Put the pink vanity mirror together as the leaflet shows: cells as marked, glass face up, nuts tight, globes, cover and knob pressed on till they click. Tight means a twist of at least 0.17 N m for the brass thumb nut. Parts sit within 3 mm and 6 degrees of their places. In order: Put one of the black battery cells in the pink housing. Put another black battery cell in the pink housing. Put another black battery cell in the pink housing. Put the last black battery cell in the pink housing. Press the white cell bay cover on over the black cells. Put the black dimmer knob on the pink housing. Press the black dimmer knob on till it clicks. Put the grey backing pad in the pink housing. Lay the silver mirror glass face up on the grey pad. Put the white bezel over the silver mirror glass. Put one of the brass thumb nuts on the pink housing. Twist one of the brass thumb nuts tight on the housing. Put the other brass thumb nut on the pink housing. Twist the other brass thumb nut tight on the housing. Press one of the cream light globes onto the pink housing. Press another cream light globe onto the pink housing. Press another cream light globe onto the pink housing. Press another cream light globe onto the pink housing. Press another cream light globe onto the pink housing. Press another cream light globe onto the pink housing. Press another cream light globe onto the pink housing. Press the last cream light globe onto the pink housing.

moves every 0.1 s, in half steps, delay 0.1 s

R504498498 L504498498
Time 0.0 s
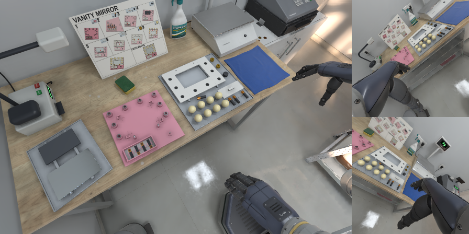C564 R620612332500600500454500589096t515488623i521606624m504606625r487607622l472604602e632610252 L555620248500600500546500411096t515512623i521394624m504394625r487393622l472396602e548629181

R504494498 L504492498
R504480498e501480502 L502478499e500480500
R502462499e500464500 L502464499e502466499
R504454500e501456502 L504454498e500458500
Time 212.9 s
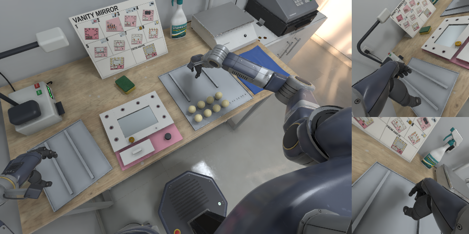C564 R533667398500600500464500593019t515523624i515570625m507544574r490540566l479539559e611617334 L402642268500600501518501402074t515498625i521409626m504409625r487408622l472406608e441631187

R574498592500526500500e488484514
R576498592500528500500e483482516
R572500587502526499500e477482516
R563500577503524501500e471482519
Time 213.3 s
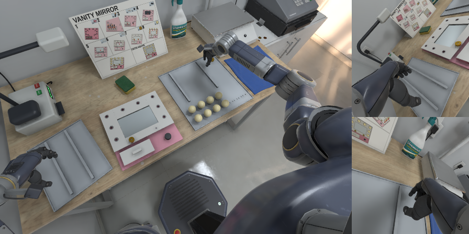C564 R550667419500600499484501599019t515523624i515570625m507544574r490540566l479539559e610613336 L402642268500600501518501402074t515498625i521409626m504409625r487408622l472406608e441631187

R548506558502518499500
R531514537502510499500
R514514518502506499500
R506508504
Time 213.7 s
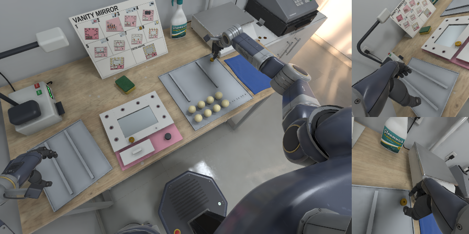C564 R561668433500600499497501600019t515523624i515571625m507544574r490540566l479539559e604611340 L402642268500600500518500402074t515498625i521409626m504409625r487408622l472406608e441630187

hold
hold
hold
R499498498
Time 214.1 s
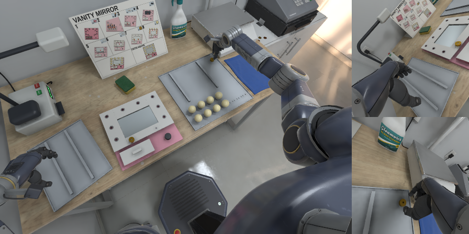C564 R562670434500600500498500600019t515523624i515571625m507544574r490540566l479539559e603611340 L402642268500600501518501402074t515498625i521409626m504409625r487408622l472406608e441630187

R499502498
R498518496
R498534496
R499534498
R499526498
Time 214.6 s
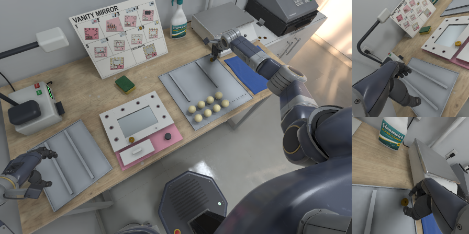C564 R561674434500600500498500600019t515523624i515571625m507544574r490540566l479539559e602613340 L402642268500600500518501402074t515498625i521409626m504409625r487408622l472406608e441630187

R501514497
hold
hold
hold
hold
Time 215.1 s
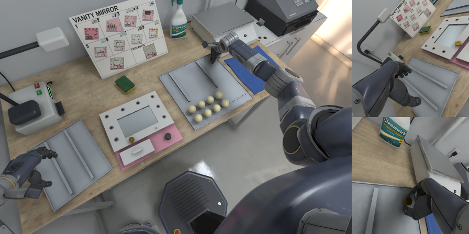C564 R561677434500600500498500600019t515523624i515571625m507544574r490540566l479539559e601614339 L402642268500600500518500402074t515498625i521409626m504409625r487408622l472406608e441630187

hold
R499498498
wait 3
Rt500505500i500495500
hold
Rt500505500i500495500
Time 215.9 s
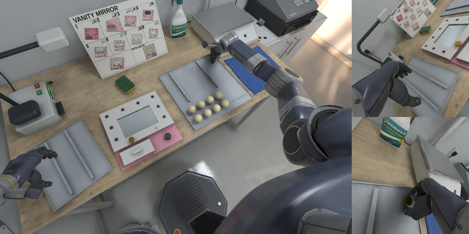C564 R561677434500600500498500600017t515524624i515569625m507544574r490540566l479539559e600614339 L402642268500600500518500402074t515498625i521409626m504409625r487408622l472406608e441630187

Rt500504500i500495500
Rt500504500i500495500
Rt500501500i500498500
Rt501505498i501495498m500500499r500500499
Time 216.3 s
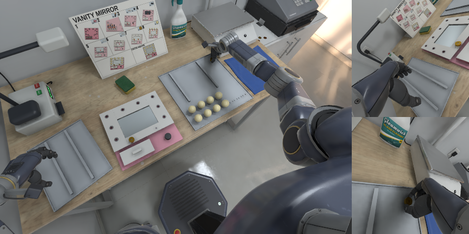C564 R561677434500600500498500600010t515529625i515564626m507544574r490540566l479539559e600614339 L402642268500600500518500402074t515498625i521409626m504409625r487408622l472406608e441630187

Rt501509497i501491497m500500497r500500497l501500498
Rt501511497i502489497
Rm500500497r500500497l501500497
Rt501511497m500500497r500500497
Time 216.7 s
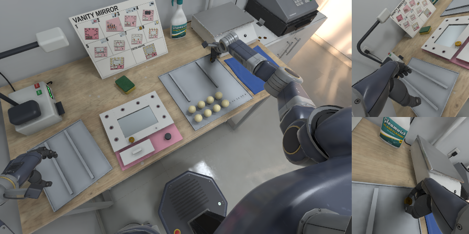C564 R561677434500600500498500600009t515530624i515563625m507544572r490540564l479539558e600614339 L402642268500600500518500402074t515498625i521409626m504409625r487408622l472406608e441630187

Rm500500497r500500497l501500497
R499488492502496499500m500500497r500500497
R492472482502490499500m500500497r500500497l500500498
R476466460500474500500e537498489
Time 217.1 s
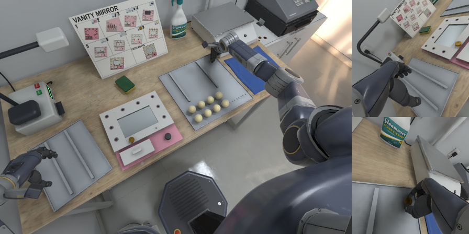C564 R560677433500600500497500600009t515530624i516563625m507544568r490540560l480539554e601614339 L402642268500600500518500402074t515498625i521409626m504409625r487408622l472406608e441630187

R454474428498450501500m500500497r500501498l500501498e548506480
R440484404498432501500e550516470
R434488396500426500500i501489497m500500497r499501498l500501499e540516472
R432490392500424500500e527514477
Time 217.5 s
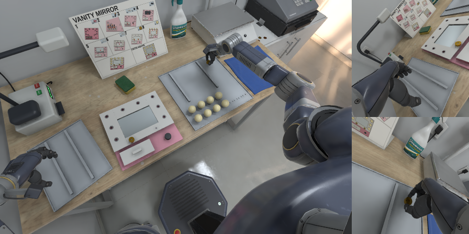C564 R551671420500600501464500593009t515530624i516563625m507544565r491541558l479540552e611616334 L402642268500600500518500402074t515498625i521409626m504409625r487408622l472406608e441631187

R432492392498424501500e515512485
R430492393498424501500m500501499r500502499l500501499e505510491
R430490393498422501500e494506501
R432492392498422501500e483506507
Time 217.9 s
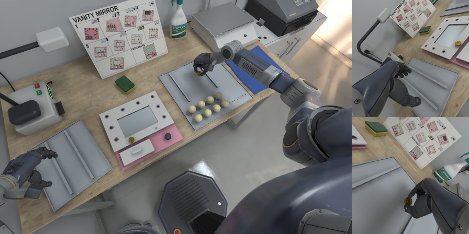C564 R536669396500600501419500559009t515530624i515563625m507544563r490541557l478540552e616618330 L402642268500600500518500402074t515498625i521409626m504409625r487408622l472406608e441631187

R430492391498424501500e474504511
R430490391498424501500e462502518
R430490393498424501500e454498524
R432490392498424501500e442498527
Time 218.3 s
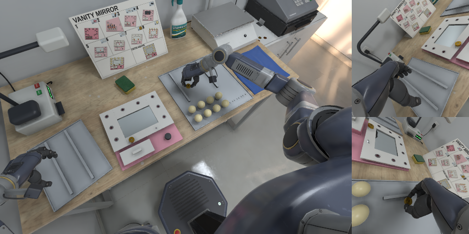C564 R520667373500600501400500504009t515530624i515563625m507545562r490543556l478541551e611619332 L402642268500600500518500402074t515498625i521409626m504409625r487408622l472406608e441630187

R432490392498424501500e432494529
R430492393498424501500e419490530
R433492394499424498500e407488527
R434490396500426500500e400486521
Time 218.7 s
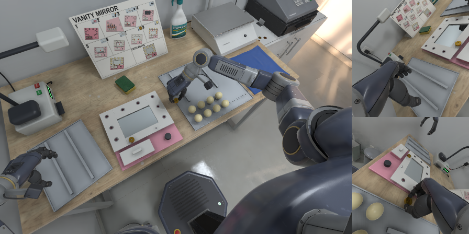C564 R505666350500600501414500448009t515530624i515563625m507545562r490543556l478541551e597618339 L402642268500600500518500402074t515498625i521409626m504409625r487408622l472406608e441631187

R435490397498428501500e393484513
R444492409500436500500e395486503
R454496422500446500500e407486496
R467504442498460501500
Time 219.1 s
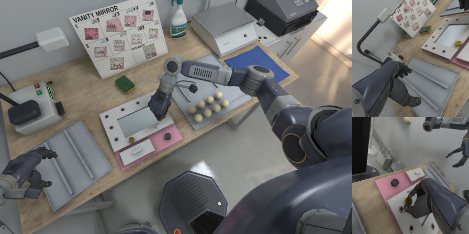C564 R490664328500600501454501411009t515530624i515563625m507545562r490543556l478541551e575614342 L402642268500600500518500402074t515498625i521409626m504409625r487408622l472406608e441630187

R481514467498476501500
R493516483500490500500
hold
hold
